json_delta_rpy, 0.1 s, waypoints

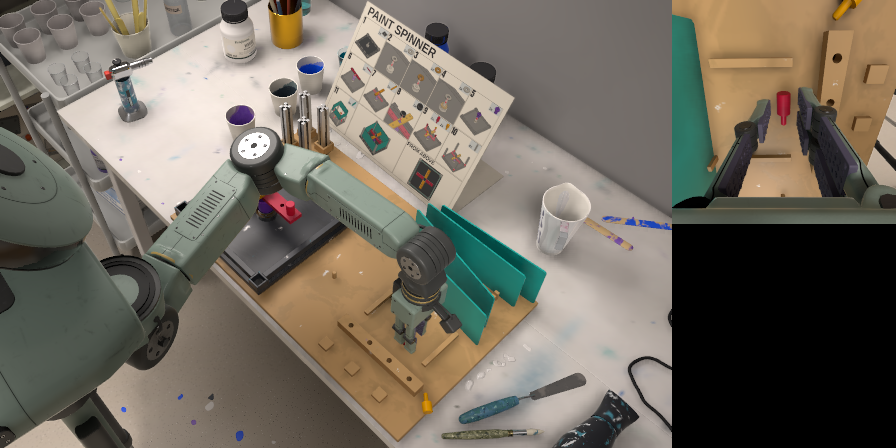R 628 -243 69, 0 -1 -100, -100 -7 1, 28. Camera 146 -634 1195, 37 48 -80, 78 -62 -1

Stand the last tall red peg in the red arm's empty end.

{"arm": {"position": {"x": 0.1, "y": 0.1, "z": -26.6}, "rotation": {"roll": 0.0, "pitch": 0.0, "yaw": 0.3}}}
